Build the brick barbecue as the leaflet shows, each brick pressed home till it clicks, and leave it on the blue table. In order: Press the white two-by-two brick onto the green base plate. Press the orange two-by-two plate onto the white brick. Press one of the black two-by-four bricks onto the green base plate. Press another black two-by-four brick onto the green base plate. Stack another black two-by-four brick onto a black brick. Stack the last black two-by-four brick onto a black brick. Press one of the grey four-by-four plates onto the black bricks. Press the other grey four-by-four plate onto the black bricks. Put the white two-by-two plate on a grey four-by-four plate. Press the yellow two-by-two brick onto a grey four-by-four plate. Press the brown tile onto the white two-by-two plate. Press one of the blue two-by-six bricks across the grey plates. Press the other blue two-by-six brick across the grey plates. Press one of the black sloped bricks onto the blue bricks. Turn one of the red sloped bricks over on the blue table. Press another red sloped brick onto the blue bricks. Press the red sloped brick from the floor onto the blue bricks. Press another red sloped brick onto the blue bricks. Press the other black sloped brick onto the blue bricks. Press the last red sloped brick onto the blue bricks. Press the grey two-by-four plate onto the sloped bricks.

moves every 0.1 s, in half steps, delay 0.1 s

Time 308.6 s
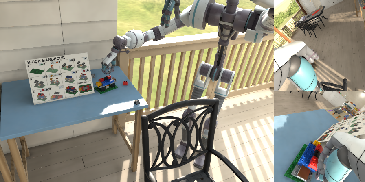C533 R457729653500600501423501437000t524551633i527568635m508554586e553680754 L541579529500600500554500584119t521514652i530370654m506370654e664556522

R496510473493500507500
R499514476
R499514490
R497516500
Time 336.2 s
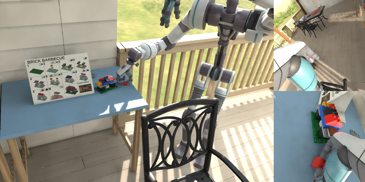C533 R490753660521598503404522485015t524533634i526582636m509555593e578698750 L541579529500600500554500584119t521514652i530370654m506370654e663556521

hold
Rt500503499i500497499m500500496
R500496500m500500496
R500490500i500496500m500500496
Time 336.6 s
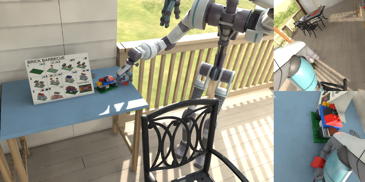C533 R490753660521598503404522485014t525533633i526582635m509554588e578698750 L541579529500600500554500584119t521514652i530370654m506370654e663556521

R500480500i501496499m500500496
R500472500m500500496
R500466500
R500468500m500501498e490490507
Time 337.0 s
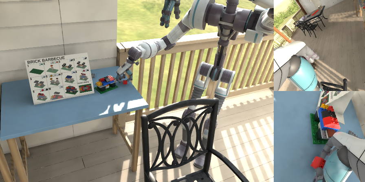C533 R490750660521598503404522485014t524533633i526582636m509554583e577697751 L541579529500600500554500584119t521514652i530370654m506370654e663556521

R499480501e491492505
Re494496503
R500500500
hold
